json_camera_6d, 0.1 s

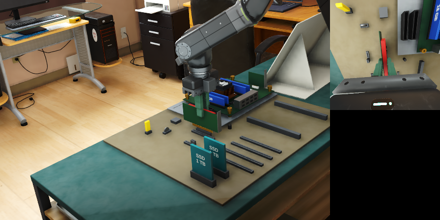R 114 4 1314, 10 90 43, 73 -36 58, 12. Base. Camera 670, -10 -90 -43
{"arm": {"position": [0.114, 0.004, 1.314], "rotation": [-0.672, -0.262, 0.693, 0.734, -0.357, 0.577], "gripper": 0.012}, "base": [0.000, 0.000, 0.000]}

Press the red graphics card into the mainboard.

{"arm": {"position": [0.114, -0.031, 1.302], "rotation": [-0.672, -0.263, 0.692, 0.734, -0.357, 0.578], "gripper": 0.000}, "base": [0.000, 0.000, 0.000]}
